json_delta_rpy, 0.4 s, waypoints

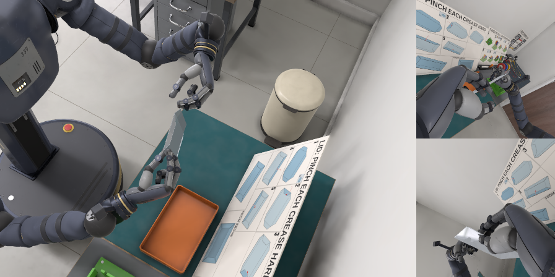R 569 -36 242, -19 93 31, 98 19 4, 0, tips 15 42 123, 24 51 125, 7 52 124, -10 43 56, -22 42 51. L 522 108 262, -39 -88 -26, -92 37 12, 16, tips 15 -31 124, 24 -62 125, 6 -62 125, -10 -40 66, -21 -40 59. Base. Camera 776 -399 1091, -14 46 -87, 89 45 9

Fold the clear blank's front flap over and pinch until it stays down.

{"right": {"position": {"x": 0.2, "y": 0.0, "z": 0.1}, "rotation": {"roll": -0.1, "pitch": 0.0, "yaw": 0.0}, "thumb": {"thumb_x": 5.7, "thumb_y": 36.7, "thumb_z": -21.5}, "index": {"index_x": -5.1, "index_y": -19.3, "index_z": -9.9}, "middle": {"middle_x": -2.5, "middle_y": -16.1, "middle_z": -9.6}, "ring": {"ring_x": -0.1, "ring_y": 0.2, "ring_z": -0.4}, "little": {"little_x": 0.6, "little_y": -0.8, "little_z": 0.7}}, "left": {"position": {"x": 10.1, "y": -10.2, "z": -5.8}, "rotation": {"roll": -0.2, "pitch": -1.8, "yaw": -3.0}, "thumb": {"thumb_x": 0.1, "thumb_y": -1.0, "thumb_z": -0.8}, "index": {"index_x": 0.4, "index_y": -0.5, "index_z": -0.3}, "middle": {"middle_x": 0.1, "middle_y": 0.6, "middle_z": 0.2}, "ring": {"ring_x": 0.0, "ring_y": 0.1, "ring_z": 0.0}, "little": {"little_x": 0.3, "little_y": 0.0, "little_z": 0.0}}, "base": {"forward": -0.2, "left": 0.0, "turn_left": 0.0}}
